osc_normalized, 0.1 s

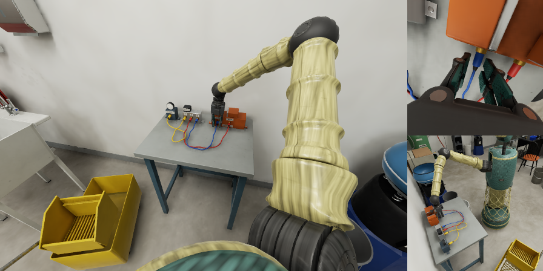R 699 -660 58, 1 -1 -100, -79 -61 -1, 30. Base. Head -40 39. Camera 116 -56 629, 60 -50 -63, -64 -77 0

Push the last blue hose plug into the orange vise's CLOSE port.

[-0.001, -0.001, 0.008, 0.000, 0.000, 0.000, 0.46, 0.000, 0.000, 0.000, 0.000, 0.000]
